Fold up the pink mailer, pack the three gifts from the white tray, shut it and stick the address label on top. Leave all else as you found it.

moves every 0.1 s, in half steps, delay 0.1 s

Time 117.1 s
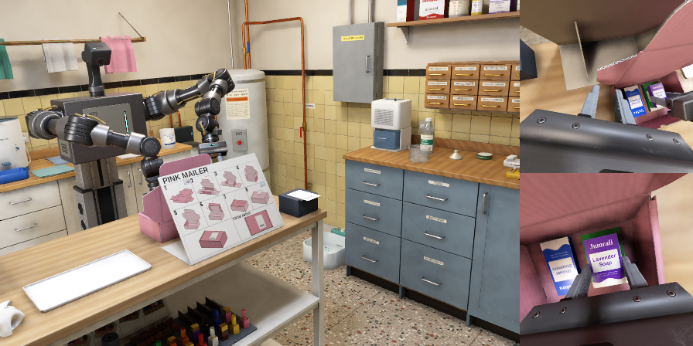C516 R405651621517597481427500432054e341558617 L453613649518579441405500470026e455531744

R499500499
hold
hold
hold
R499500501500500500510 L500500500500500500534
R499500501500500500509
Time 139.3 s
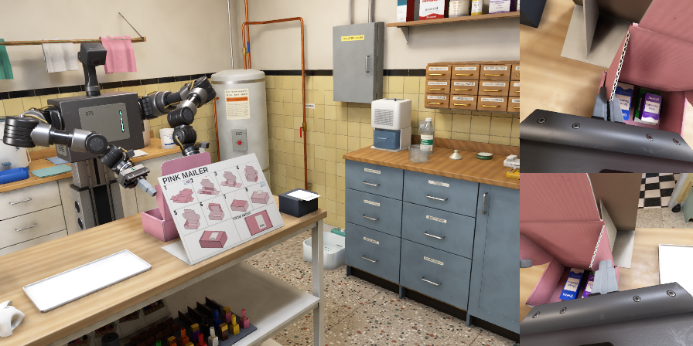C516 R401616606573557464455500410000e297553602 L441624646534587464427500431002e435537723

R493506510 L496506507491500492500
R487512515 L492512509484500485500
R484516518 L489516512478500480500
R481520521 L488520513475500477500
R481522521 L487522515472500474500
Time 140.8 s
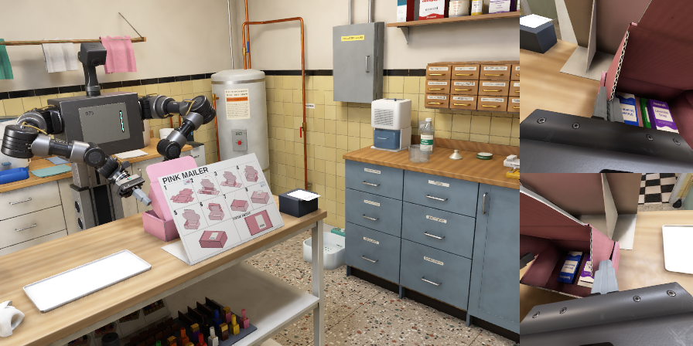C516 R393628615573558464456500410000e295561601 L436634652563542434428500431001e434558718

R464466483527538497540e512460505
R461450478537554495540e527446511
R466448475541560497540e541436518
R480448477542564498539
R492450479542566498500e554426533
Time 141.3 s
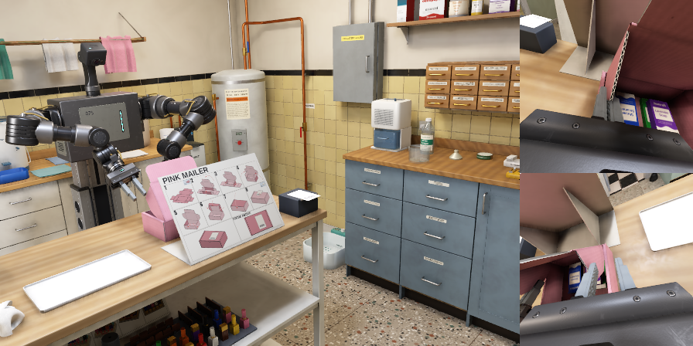C516 R385617611559567455425525439046e301549603 L436634652563542434427500431001e434558718

R501450484545568498500e550406540
R505450486544566496500e543394547
R508448485542566498500e538404548 Le496494496
R511450488542566498500e530424544
R511450491544564496500e526444537
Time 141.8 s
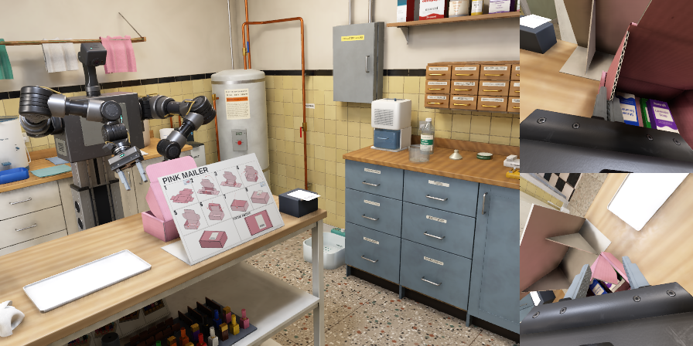C516 R387605607535583457408539500056e311528614 L436634652562542434427500431001e434558717

R512452492544564496500e522448539
R517452496544562496500e526450543
R526452504544562496500e533464544
R545456528538556497500e552478553
R568468551532546497500e574492567
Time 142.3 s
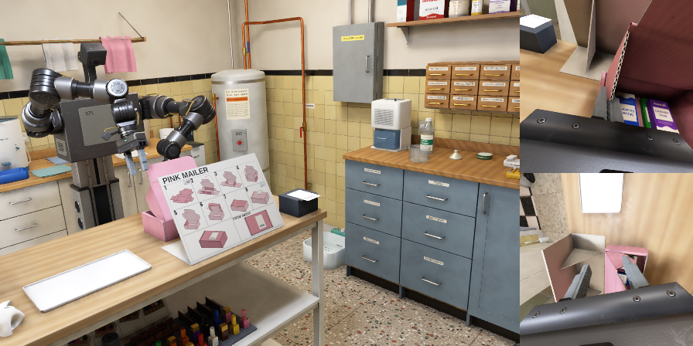C516 R392594608520595475425531559056e319518624 L436634652563542434427500431001e434558717

R587482574520528499500e587504582
R590498585e588514588
R576522580
R553540567
R518546546
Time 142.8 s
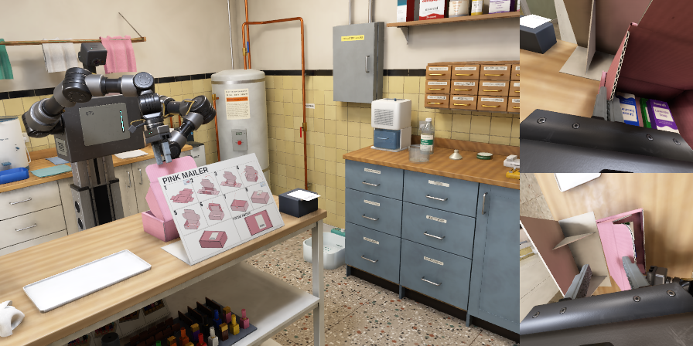C516 R410594625517597481434525570056e335520640 L436634652562542434427500432001e434558717

R493540529
R483542519
R485550516504500501500
R491556510506500505500
R495558506507500507500
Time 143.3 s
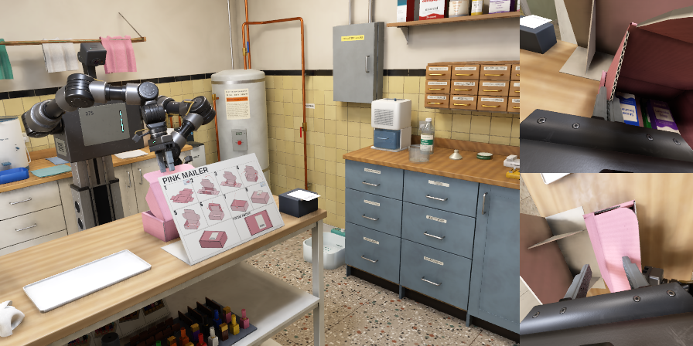C516 R409604632516597483434524571056e337525639 L436635652563541434427500431001e434558717

R500554500507498507500
R504552496510498509500
R508550488516500515500
R511546485519500517500
R509528490
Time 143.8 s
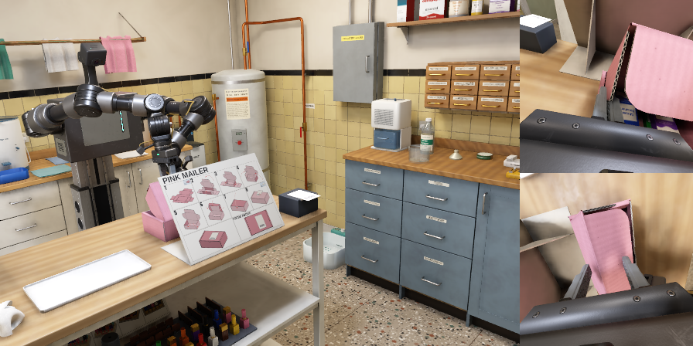C516 R410617630505600495432508573056e346537645 L436635652562542434427500431001e434558717

R505512494504500504500
hold
hold
R501502496
hold
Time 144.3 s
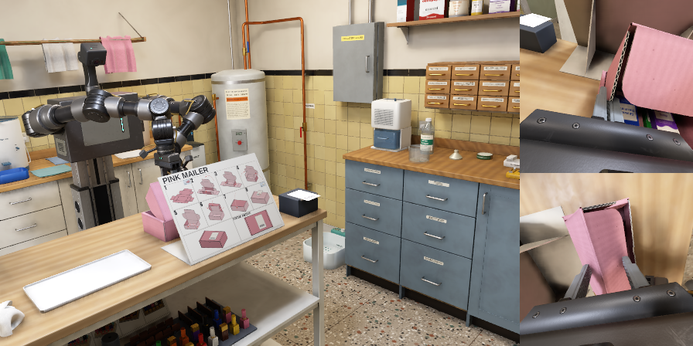C516 R411618630503600497432504573057e348540649 L436635652562542434427500431001e434557717

hold
R500502497499498499486 L499500501500500500514
hold
hold
R500502500500500500500
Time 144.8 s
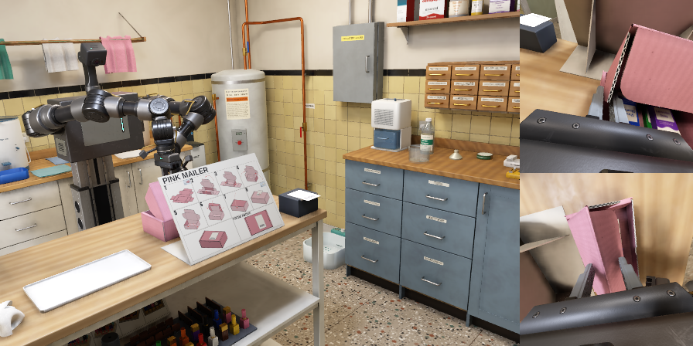C516 R411618630504600496431505572044e348540648 L436635652562542434427500431015e434558717

hold
L493498507501500501500
L483498519504500504500
L474496528507500507500e497516497
L472494534507500507500e473480470
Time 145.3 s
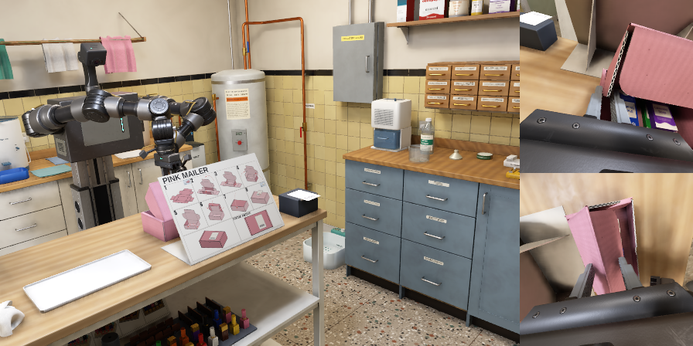C516 R411618630504600496431505572044e348540648 L433634655561546435427500432015e434560718

R496510502496500499500 L488490543509500508500e476440478
R492514506491500492500 L510488555512500511500e509430514
R486524512484500485500 L534486566515498513500e552442571
R485528513475500477500 L550478567516498515500e579460615
R484536515470500473500 L551476563515500513500e577468629
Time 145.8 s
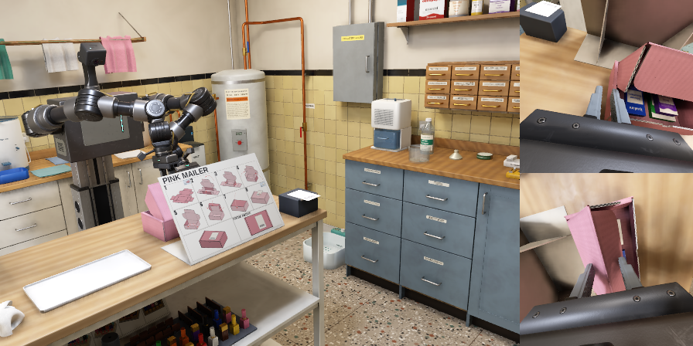C516 R409621632513598486432519571044e341538638 L436631669557557441428500431015e440548726

R484540518469500469500 L545474552512500514500
R485544516469500469500 L528480531508502510500
R485546513469498469500 L513490512
R489546509470498470500 L503500503501500501500
R492544506473500473500
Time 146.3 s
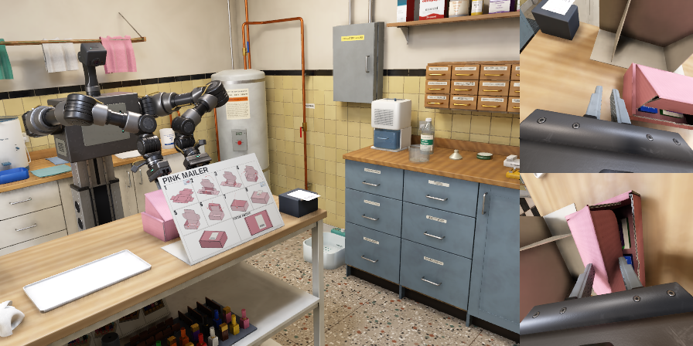C516 R405631636537584461442554561044e337543631 L442627676552564444427500432015e448544744

R494532503479500481500
hold
R499504499
hold
hold
hold
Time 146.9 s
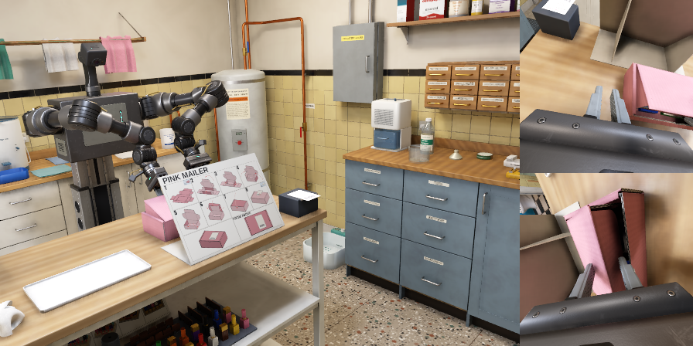C516 R405635636544577453447564556044e339547633 L442627676553564444427500431015e448544743

R499502499500500500500
hold
L499500499
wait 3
R488496510515500513526
R476492524528500526500
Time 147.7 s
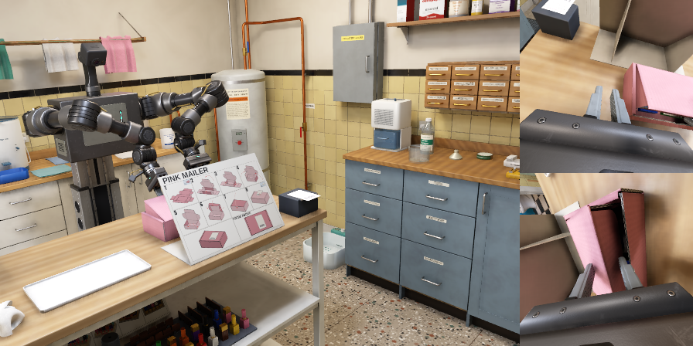C516 R404635637542579455446561557047e339546632 L442627676552564444427500431015e448544743

R473494527534500531500
R478506524531500531500e494492495
R485514516527500527500
R491520513525500523500
R493524510519500517500
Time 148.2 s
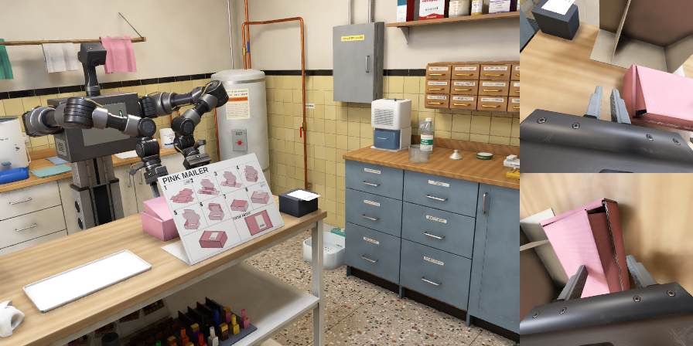C516 R399636642521595477435531569070e337545630 L442627676553564444427500431015e448544743

R495524506515500513500
R496524504510500509500
R497524503506500505500
R500518500
R500514500
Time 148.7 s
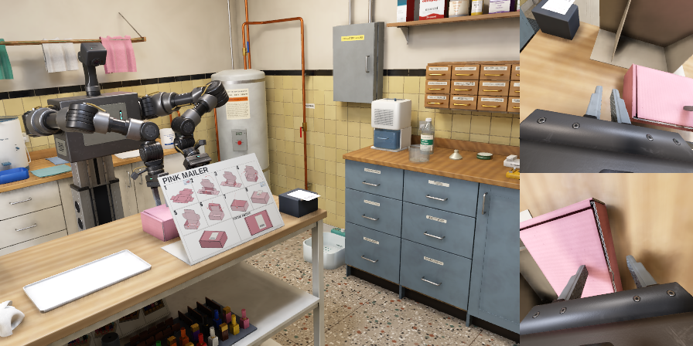C516 R399641643515598485433521571070e338549630 L442627676553564444427500431015e448544743

hold
hold
hold
R496466499501500501500 L520514513526498510520
R486432498 L537524528549498523500
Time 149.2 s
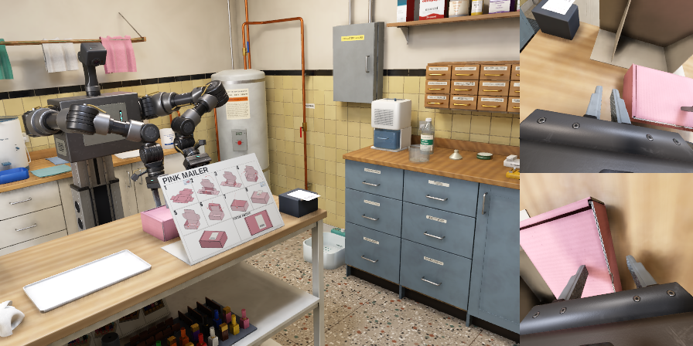C516 R398642643515598485433521571070e338550631 L442627676552565445427500431015e448544743

R454416491504500504500 L537522539563502538500
R417428484507500507500e438428455 L522512544563508552500
R391442477510500509500e421424447 L502494537554516565500
R381452476510500509500e414438446 L486478525540520575500
R377458475510500512500e405454444 L474460511522526580500
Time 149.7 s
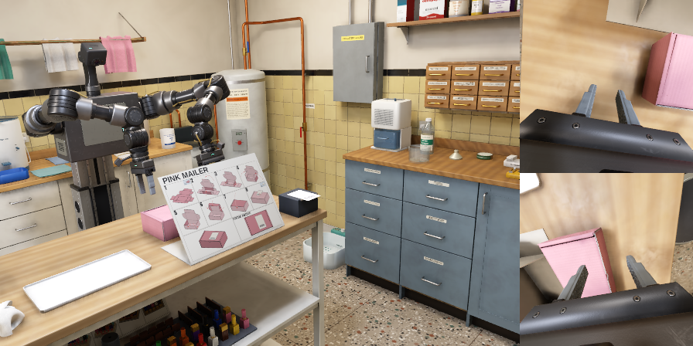C516 R382625639510599489432515572070e327535623 L448630685517597483421503438035e449538750

R381458476509500511500 L469444499504530582500
R391460480510500509500 L473428489486532581500
R404466483509500508500e418468469 L478416483473532578500
R439478490e448474485 L486412482466528567500
R474492496502502504500e481486497 L492420485466522553500
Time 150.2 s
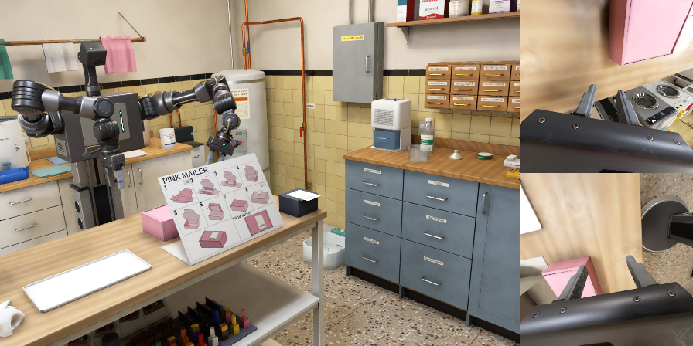C516 R355616634504600497431505572070e302524611 L442612683445582481426442466035e450538753

R496500499e500498500 L498450493476512532500
Re501498501 L501480499489506515500
L499500501499502504500
hold
hold
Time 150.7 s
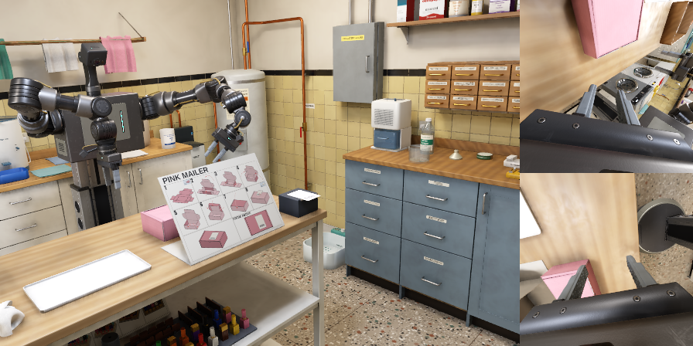C516 R355616634502600497432504573070e302524611 L442605682433570476433429477035e450539753

hold
hold
R500498500
hold
L497500500
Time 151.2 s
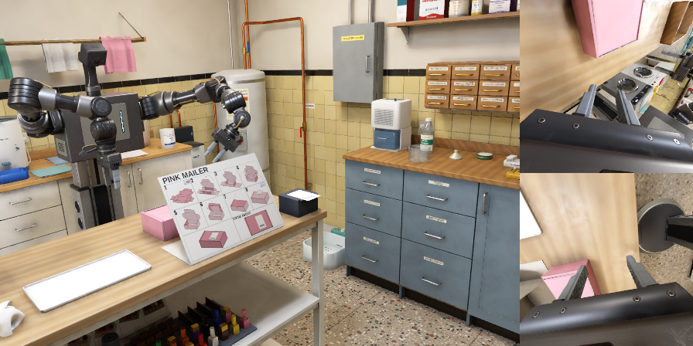C516 R355615634502600497432504573070e302524611 L442606682433570477433429477035e450539753

hold
hold
hold
B500500502
B500500506
B500500513
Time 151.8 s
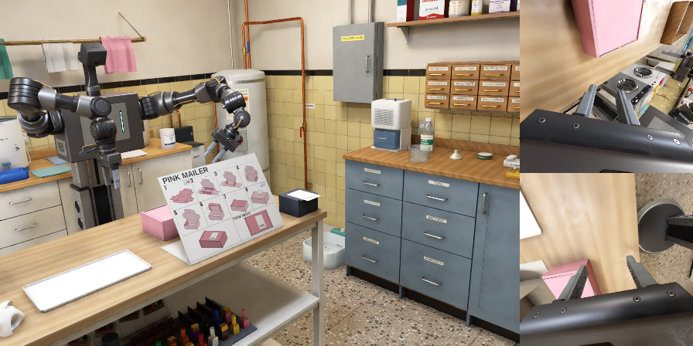C516 R355615634502600497431504573070e302524611 L442606683433571477433429477035e450539753

B500500521
L502500504 B500500528
R503500503 B500500535
R501500501500498500500 B500500542
L501500501 B500500547
